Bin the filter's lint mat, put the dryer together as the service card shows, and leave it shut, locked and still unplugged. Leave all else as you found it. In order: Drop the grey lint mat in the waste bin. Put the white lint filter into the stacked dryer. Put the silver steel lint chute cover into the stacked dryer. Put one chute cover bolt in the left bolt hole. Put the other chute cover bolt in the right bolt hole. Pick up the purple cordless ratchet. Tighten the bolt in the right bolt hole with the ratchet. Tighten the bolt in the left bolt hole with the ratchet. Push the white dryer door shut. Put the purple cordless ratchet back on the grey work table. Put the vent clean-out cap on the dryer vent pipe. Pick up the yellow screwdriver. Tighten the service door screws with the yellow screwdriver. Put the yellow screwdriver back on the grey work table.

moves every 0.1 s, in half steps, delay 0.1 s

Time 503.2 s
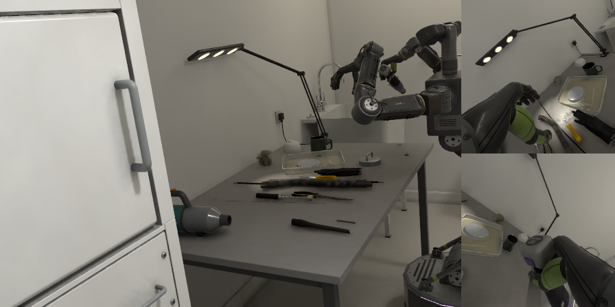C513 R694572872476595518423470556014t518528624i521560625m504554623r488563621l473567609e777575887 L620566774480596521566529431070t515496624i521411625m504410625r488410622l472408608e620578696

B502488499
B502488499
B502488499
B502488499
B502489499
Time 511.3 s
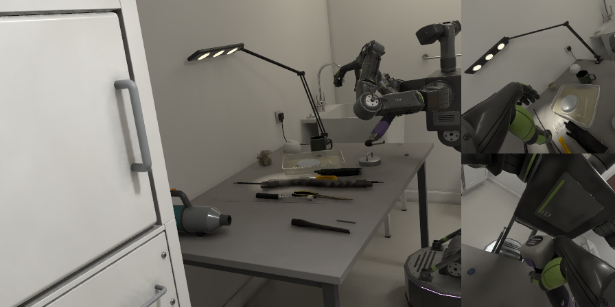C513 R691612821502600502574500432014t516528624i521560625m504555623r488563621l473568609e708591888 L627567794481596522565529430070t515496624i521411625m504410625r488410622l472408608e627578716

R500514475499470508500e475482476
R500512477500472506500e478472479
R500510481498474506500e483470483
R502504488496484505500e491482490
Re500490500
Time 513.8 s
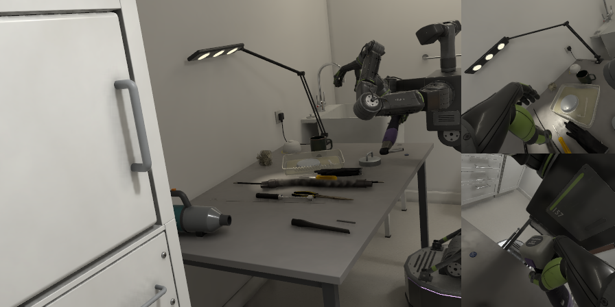C513 R690617814499600503589502455014t516528624i521560625m505554623r489564621l473568609e702585882 L627567794481596522565529430070t515496624i521411625m504410625r488410622l472408608e627578716

hold
hold
hold
hold
hold
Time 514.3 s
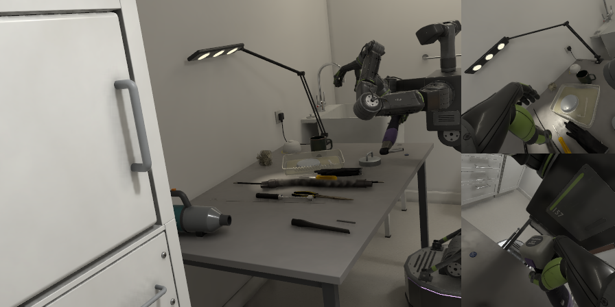C513 R690617814499600503589502455014t516528624i521560625m505554623r489564621l473568609e702585882 L627567794481596522565529430070t515496624i521411625m504410625r488410622l472408608e627578716

hold
hold
hold
hold
hold
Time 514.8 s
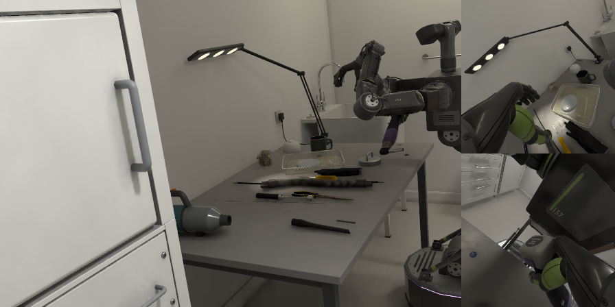C513 R690617814499600503589502455014t516528624i521560625m505554623r489564621l473568609e702585882 L627567794481596522565529430070t515496624i521411625m504410625r488410622l472408608e627578716

hold
hold
hold
hold
hold
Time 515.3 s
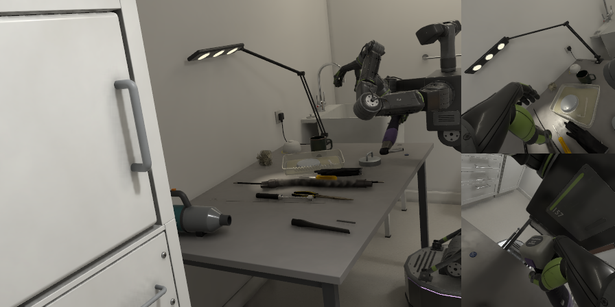C513 R690617814499600503589502455014t516528624i521560625m505554623r489564621l473568609e702585882 L627567794481596522565529430070t515496624i521411625m504410625r488410622l472408608e627578716

hold
hold
hold
hold
hold
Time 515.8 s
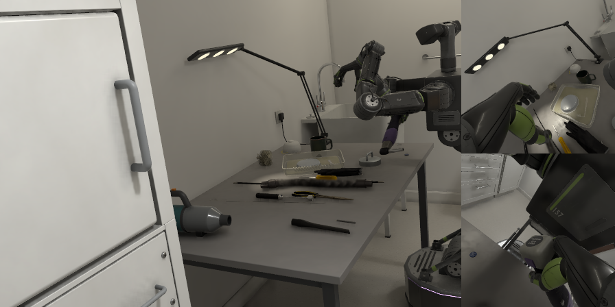C513 R690617814499600503589502455014t516528624i521560625m505554623r489564621l473568609e702585882 L627567794481596522565529430070t515496624i521411625m504410625r488410622l472408608e627578716

hold
hold
hold
hold
hold
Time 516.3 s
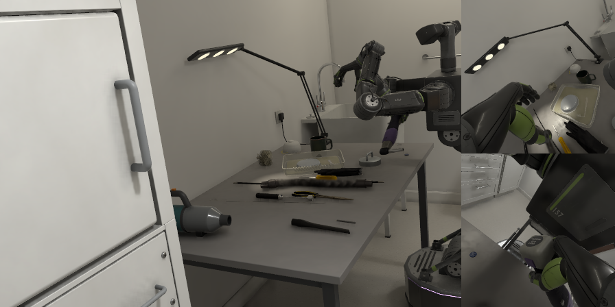C513 R690617814499600503589502455014t516528624i521560625m505554623r489564621l473568609e702585882 L627567794481596522565529430070t515496624i521411625m504410625r488410622l472408608e627578716

hold
hold
hold
hold
hold
